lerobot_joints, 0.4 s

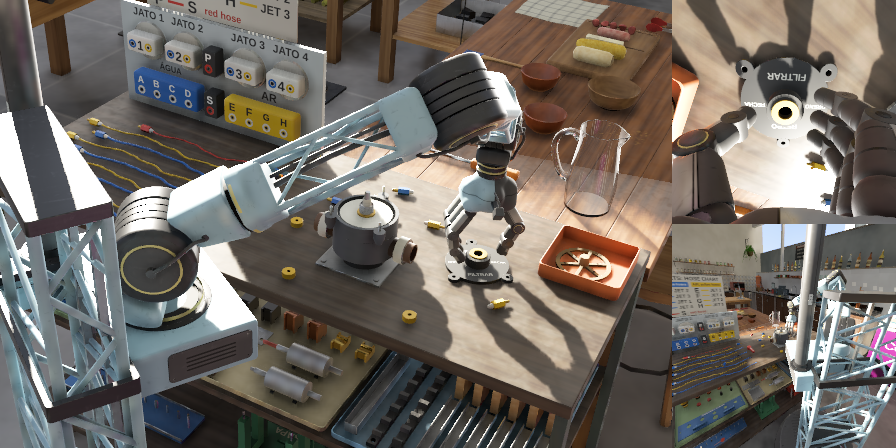R joints 26 60 52 92 -55 56 -107, 782 85 872, 0 0 -100, -88 48 0, 68, tips 0 -47 176, 30 44 178, 0 44 178, -30 44 178. Torso joints 518. Base. Camera -321 -1158 2010, 43 71 -56, 87 -50 4
{"j1.pos": 26.3, "j2.pos": 60.0, "j3.pos": 51.7, "j4.pos": 92.3, "j5.pos": -54.9, "j6.pos": 56.3, "j7.pos": -107.2, "grip.pos": 45, "thumb_x.pos": 0.0, "thumb_y.pos": -47.2, "thumb_z.pos": 176.1, "index_x.pos": 30.3, "index_y.pos": 44.3, "index_z.pos": 178.3, "middle_x.pos": 0.0, "middle_y.pos": 44.2, "middle_z.pos": 178.4, "ring_x.pos": -30.3, "ring_y.pos": 44.0, "ring_z.pos": 178.2, "t1.pos": 518.3, "forward.pos": 0.0, "left.pos": 0.0, "turn_left.pos": 0.0}

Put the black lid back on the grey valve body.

{"j1.pos": 25.7, "j2.pos": 61.0, "j3.pos": 50.6, "j4.pos": 92.3, "j5.pos": -55.8, "j6.pos": 55.0, "j7.pos": -106.6, "grip.pos": 29, "thumb_x.pos": 0.0, "thumb_y.pos": -36.2, "thumb_z.pos": 176.1, "index_x.pos": 30.3, "index_y.pos": 31.6, "index_z.pos": 178.3, "middle_x.pos": 0.0, "middle_y.pos": 33.6, "middle_z.pos": 178.5, "ring_x.pos": -30.3, "ring_y.pos": 31.4, "ring_z.pos": 178.4, "t1.pos": 518.4, "forward.pos": 0.0, "left.pos": 0.1, "turn_left.pos": 0.0}
